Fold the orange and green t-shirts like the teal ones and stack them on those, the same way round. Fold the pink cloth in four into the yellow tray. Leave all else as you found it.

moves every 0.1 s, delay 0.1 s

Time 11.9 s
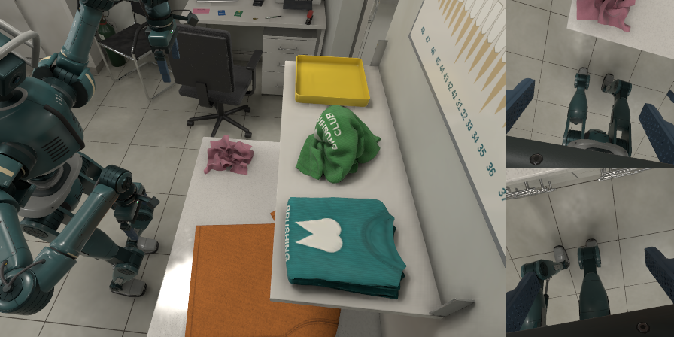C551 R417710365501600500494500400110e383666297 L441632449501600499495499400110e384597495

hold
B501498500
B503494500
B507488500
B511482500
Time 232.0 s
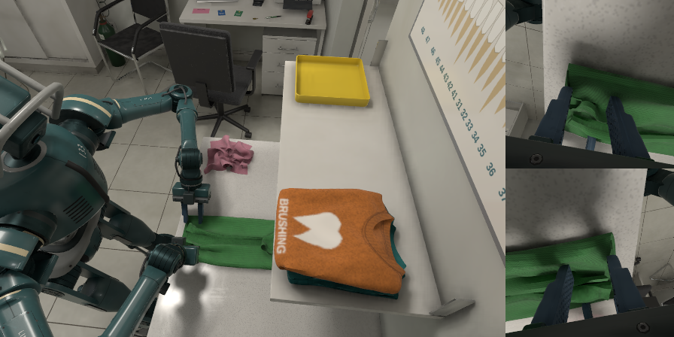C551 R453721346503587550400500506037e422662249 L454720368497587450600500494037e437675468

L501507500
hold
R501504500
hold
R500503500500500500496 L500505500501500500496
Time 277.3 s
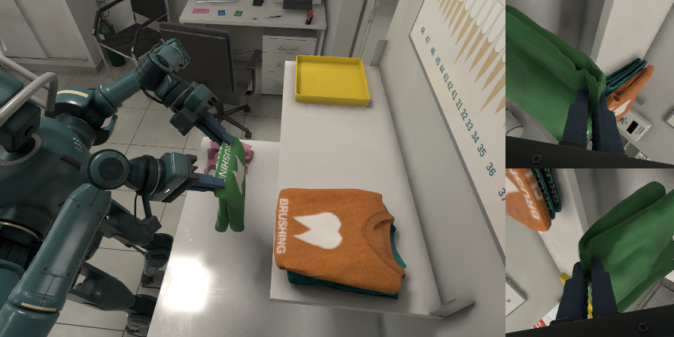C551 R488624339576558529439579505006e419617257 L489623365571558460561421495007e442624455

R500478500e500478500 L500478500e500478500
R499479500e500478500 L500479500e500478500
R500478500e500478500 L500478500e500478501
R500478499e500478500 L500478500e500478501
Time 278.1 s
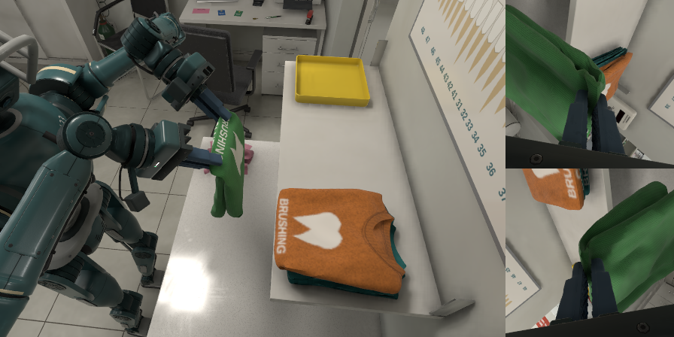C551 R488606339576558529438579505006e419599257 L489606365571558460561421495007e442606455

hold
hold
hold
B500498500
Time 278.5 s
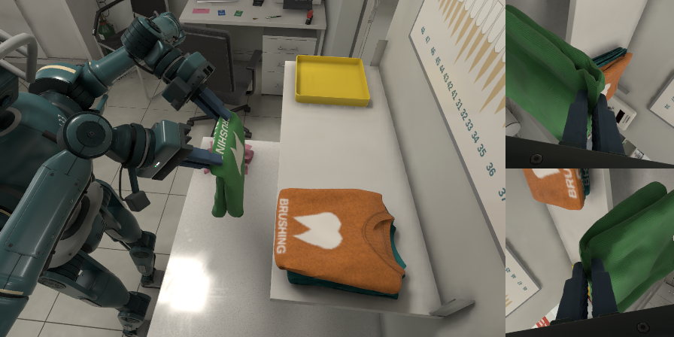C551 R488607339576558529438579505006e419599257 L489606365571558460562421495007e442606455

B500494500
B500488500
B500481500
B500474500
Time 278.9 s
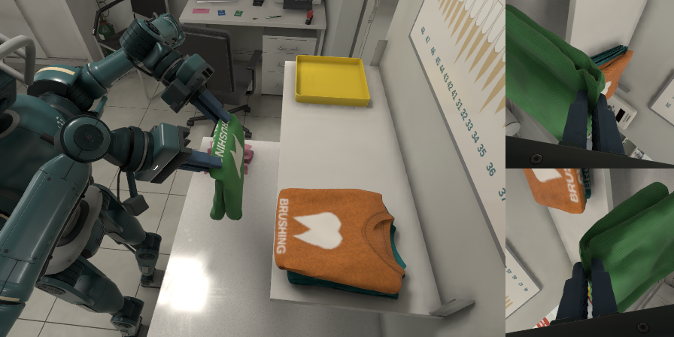C551 R488607336576558528438579505006e419599254 L489606362571558460562421495007e442606453

B500470500
B500466500
R500500499 B500465500
B500464500
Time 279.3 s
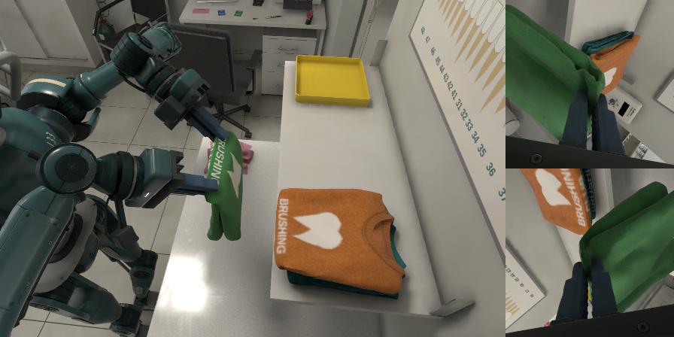C551 R487607323576558529438579505006e419599242 L488606349571558460562421495007e441606441

B500465500
B500467500
B500471500
B500476500
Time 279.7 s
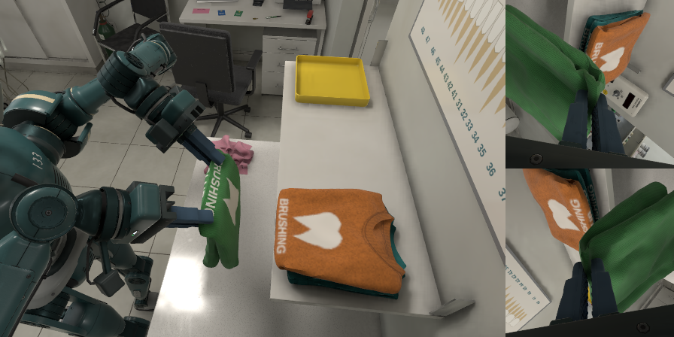C551 R486607310576558529438579505006e418599228 L487606336571558460562421495007e441606426

B500481500
B500488500
hold
hold
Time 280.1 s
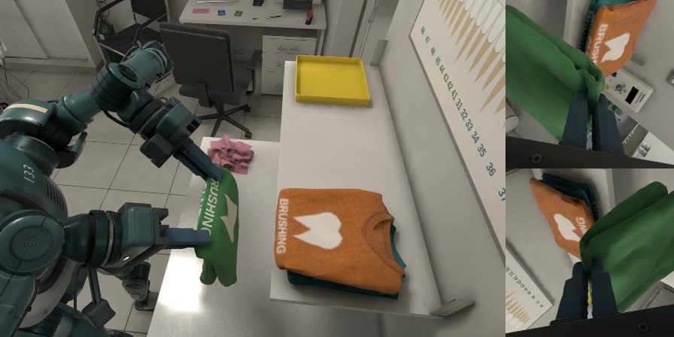C551 R486607301576558529438579505006e417599219 L487606327571558460562421495007e440606418

hold
hold
hold
R500500499
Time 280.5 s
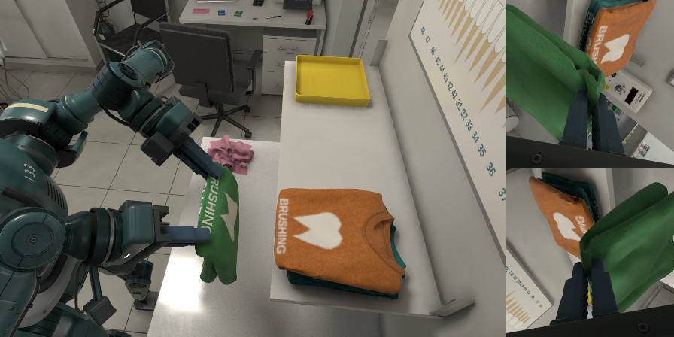C551 R486607302576558529438579505006e417599220 L487606328571558460562421495007e440606418

hold
hold
hold
hold
hold
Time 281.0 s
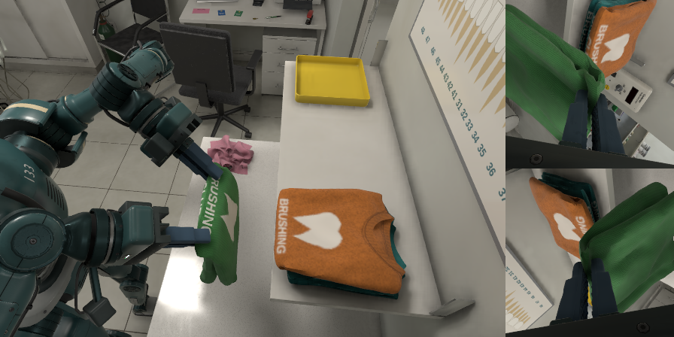C551 R486607302576558529438579505006e417599219 L487606328571558460562421495007e440606418

hold
L500500500e503505498
Le509515493
Le512521489
Le513525486
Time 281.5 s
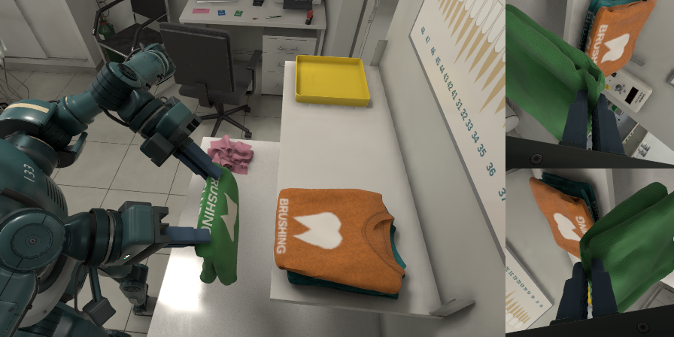C551 R486607302576558529438579505006e417599219 L487606328571558460561421495007e442609417

L500500500e513526484
Le512525482
R500492500500500498500 L500492500500500498500
R501482500500500496500 L501482501500500495500
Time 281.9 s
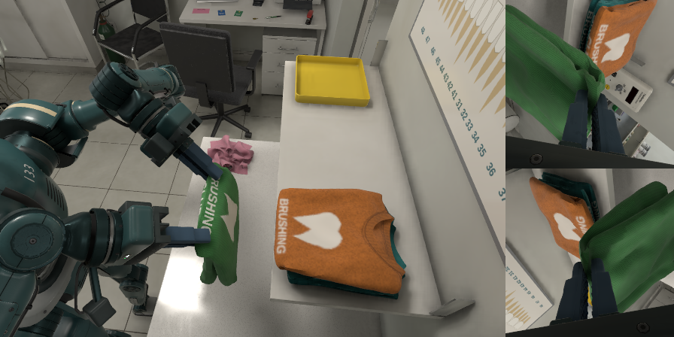C551 R486607302576558529438579505006e417599219 L487606328571558460562421495007e447619410

R501473501499500493500 L502472501499500493500
R502469501499500492500 L502469501499500492500
R503467501499500491500 L503467501499500491500
R504466501499501490500 L504466502499500490500
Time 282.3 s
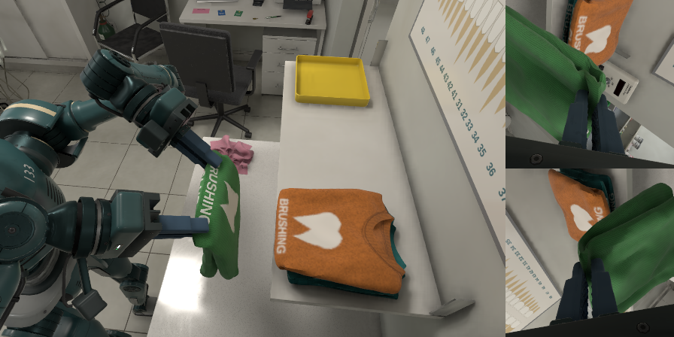C551 R486599302580553528444583504006e417597221 L488598328575553459556417496007e447616409

R505465501499501489500 L505466502499500489500
R506466502499500488500 L506466501499500489500
R507468501499500488500e497491504 L507468501499500488500
R508472500499501488500 L508472501499500487500
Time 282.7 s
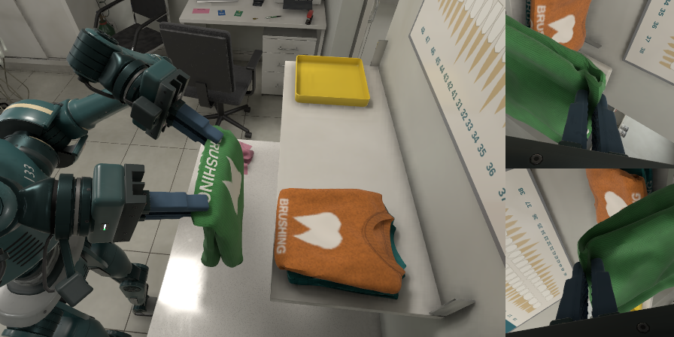C551 R488583303588540527458591503006e417593223 L490582329582540459542409497007e446610408

R509477500499501487500 L510477501499500487500
R511482501499500487500 L512482501499500487500
R518485500499500487500 L519485501499500488500
R526487499499500488500 L526488500499500488500
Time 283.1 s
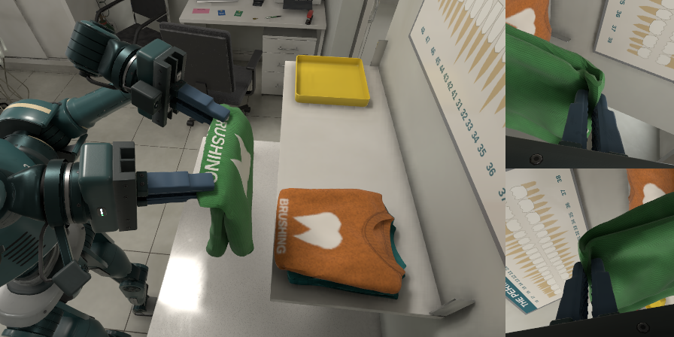C551 R491574303593526526472596502006e416591224 L493573329587526458528404498007e445609409

R535489499499500488500 L535489500499500487500
R542490498499500487500 L541491499499501487500
R546492498499500487500 L545492499499501487500
R547493497499500487500e516509513 L547493498499500487500
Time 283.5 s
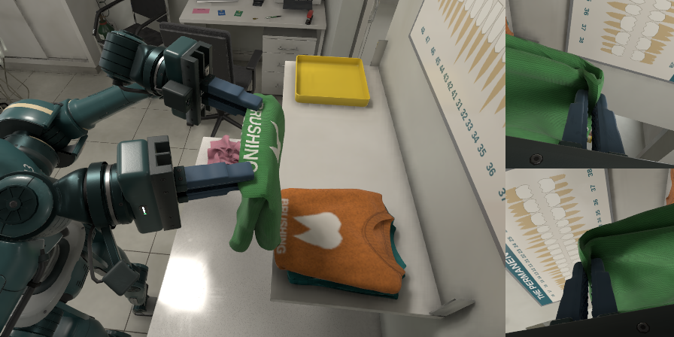C551 R506568303596508526492600501006e421594227 L507567329590508458508400499007e446612408

R545495497499500488500 L545495498499500488500
R541496497499500489500 L541497498499500490500
R538498497499501492500 L538499498499500492500
R537500497500501493500 L537501499499500493500
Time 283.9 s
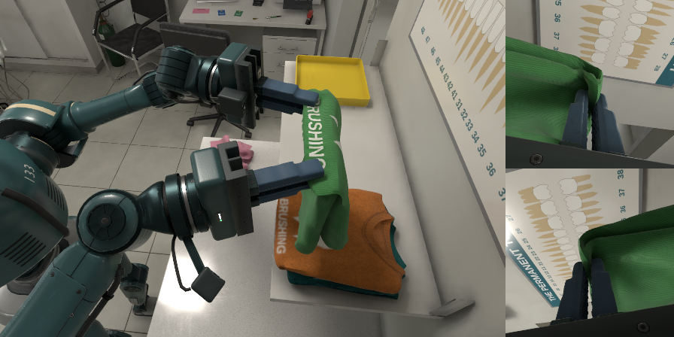C551 R524566303596493526508600499006e428598233 L526565328590493458492400500007e448616404

R536502498500500494500 L536502499499500494500
R535504498500500494500 L535503499499500495500
R533503497500500495500 L533504498499500495500
R532504497500500495500 L531505498499500495500
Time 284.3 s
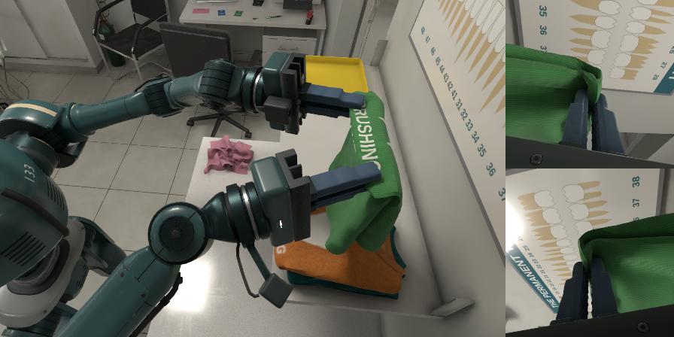C551 R539566302595485526516599498006e434603241 L541566328589485458484401501007e450617397

R530504497500500495500 L529505498499500495500
R528505497500500496500 L528505498499500496500
R525506497500501497500 L525506498500500497500
R523507497500501498500 L522507498500500498500
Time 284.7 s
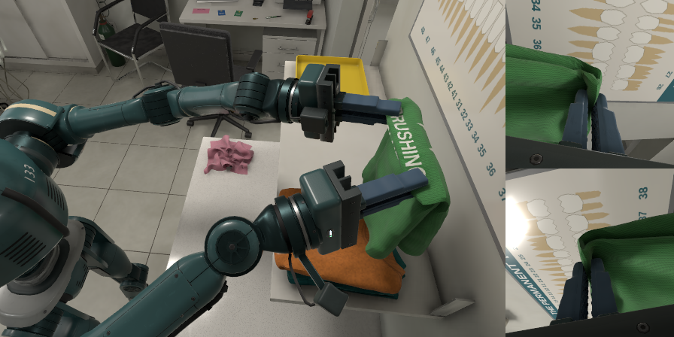C551 R552568301594479527523597498006e439606251 L553568327588479458477403502007e451616388

R518506498 L518506499
R512504499500500499500 L512504500499500499500
R509503499500500499500 L508502500
R508503499500500499500 L507502499500500499500e498497479
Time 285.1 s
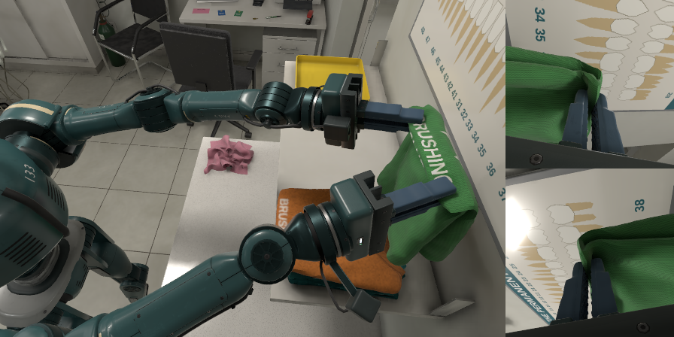C551 R559571301594477526524597498006e442607260 L561570326588477458476403502007e450612379

R506502499 L506501499e497498479
R503501499 L504503499e498500487
L501501500500500499500e499499496
R500499500
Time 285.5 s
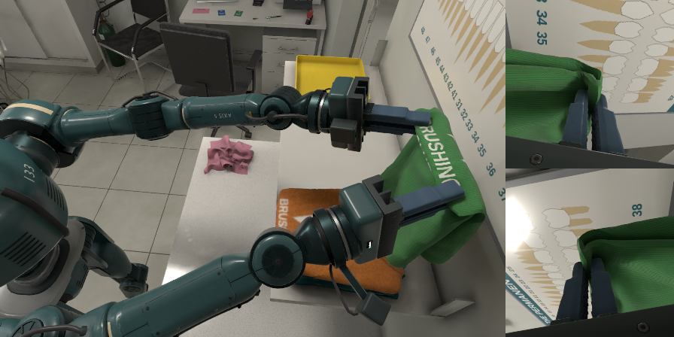C551 R562572300593476526525597498006e442607264 L563571326588476458475403502007e449611373

R500499500500500499500
hold
hold
hold
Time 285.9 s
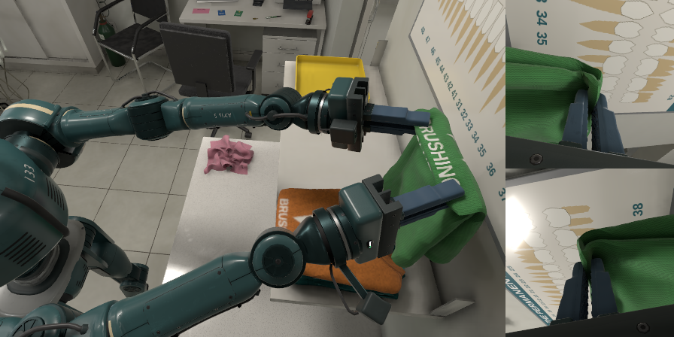C551 R562572301593476527526597498006e442608264 L563572326588476458474403503007e449611373

hold
hold
L500499501
L500499502
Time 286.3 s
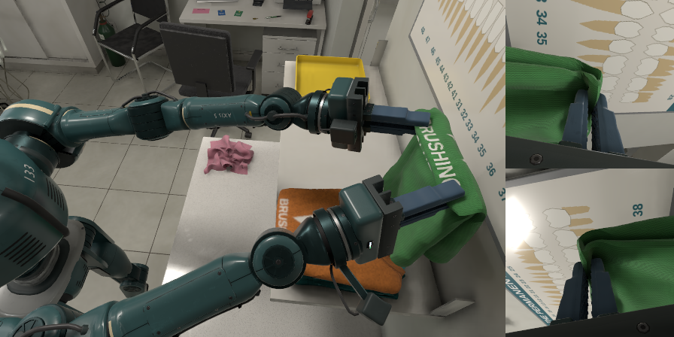C551 R562572301593476527526597498006e442608264 L563571326588476458474403502007e449611373

hold
hold
hold
hold
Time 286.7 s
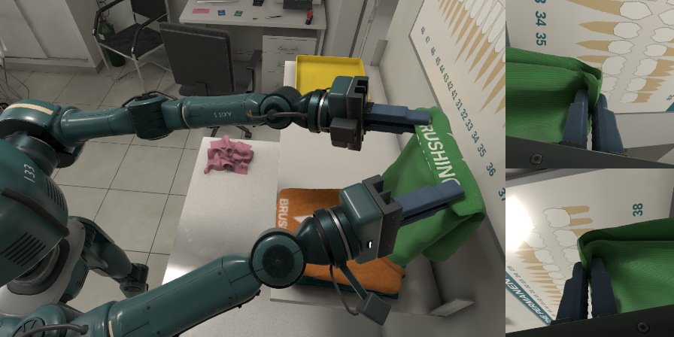C551 R562572301593476527526597498006e442608264 L563571327587476458474403502007e449611373

hold
hold
hold
hold
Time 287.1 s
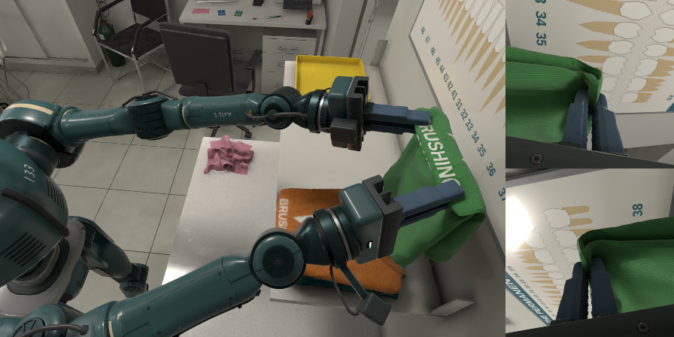C551 R562572301593476527526597498006e442608264 L563571327587476458474403502007e449611373

hold
hold
hold
hold
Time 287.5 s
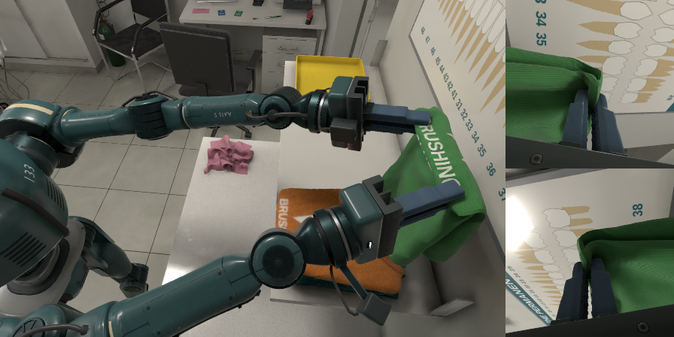C551 R562572301593476527526597498006e442608264 L563571327587476458474403502007e449611373

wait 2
R502505500500500501500 L502505500500500501500
R504511499500500502500 L504511500
R504515499500501502500 L504515500500500502500
R502516500501501503500 L502516500501500503500
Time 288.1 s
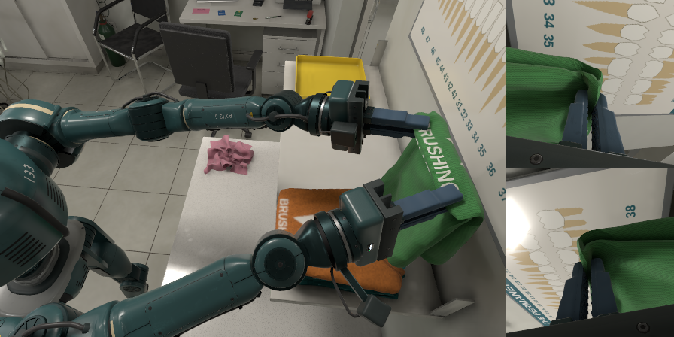C551 R563575300594477527524597498006e442608265 L564574327588477458476403502007e449612372

R499515500501500504500e500505488 L499515501501499504500e504504521
R496512500500500504500e499501483 L497514501500499504500e505504527
R494511499500500504500 L494515501500500504500
R492516500500500505500 L492521501500500506500
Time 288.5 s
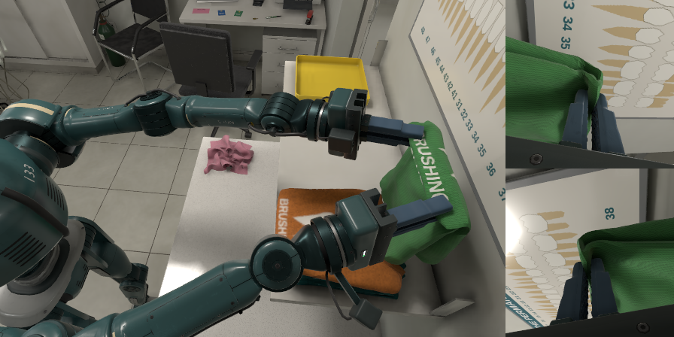C551 R563580301595482526519598498006e443610260 L564578327589481458480402501007e450613378

R489516501501500506500 L489515502500500507500
R484515501501500507500 L485515502500500507500
R481514501501500507500 L482514502500500506500e500508526
R481514501500500507500 L482515502501500506500e499507524
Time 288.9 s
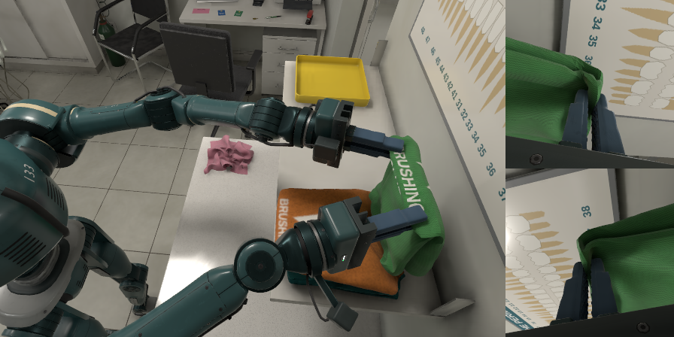C551 R557587301596491526510600499006e441611251 L559587327590491458490400501007e451619389

R482516501500500507500 L482516502501500507500
R482516501501500507500 L482517502500500507500
R482517501501500506500 L482517502500500506500
R482517501501500506500 L482517502501500506500
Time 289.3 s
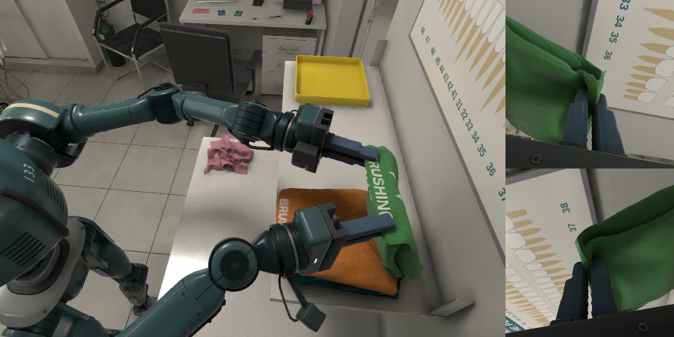C551 R550594301597500526500600500006e439612243 L551593328591499458499400500007e451623398

R482517501500500506500 L482517501501500506500
R482516501500500505500 L481517501501500506500
R482517501500500505500 L481517501501500505500
R482517501501500505500 L482517502500500505500
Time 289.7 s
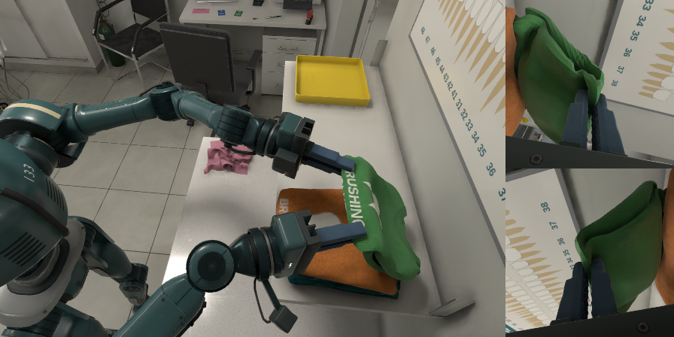C551 R542601302596507526493600501006e436613237 L543600328590507458507400499007e450626404

R482517501501500505500e493500488 L483517501500500505500
R482516501500500504500 L483516501500500504500
R483515501 L483515501501500503500
R483515501500500502500 L483515502
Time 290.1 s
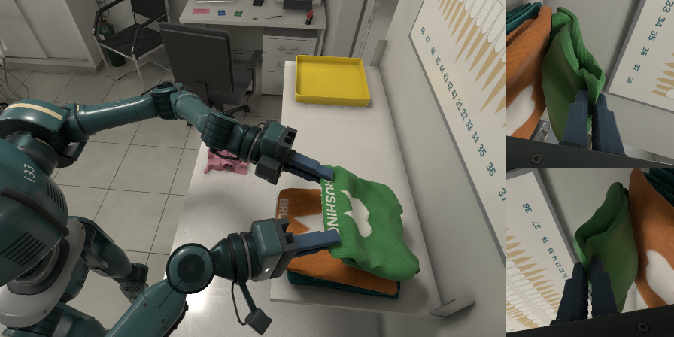C551 R535608302596512526487599501006e434614232 L536607328590512458513401499007e449630409

R484515501 L484516502
R484514501 L484514501
R485513501 L485513501
R486513501 L485513501
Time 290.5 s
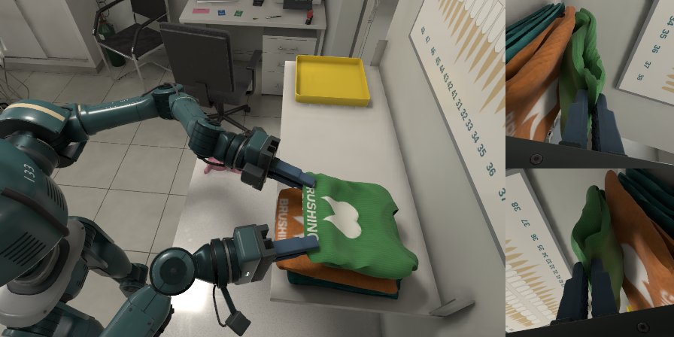C551 R529613303596513526486599501006e432617227 L530612329590513458514401498007e447634414

R486513501500500501500 L486513501500500502500
R487512501500500503500 L487512501500500504500
R487511501500500505500 L488511501500500505500
R488511500501501506500 L488511501500500505500
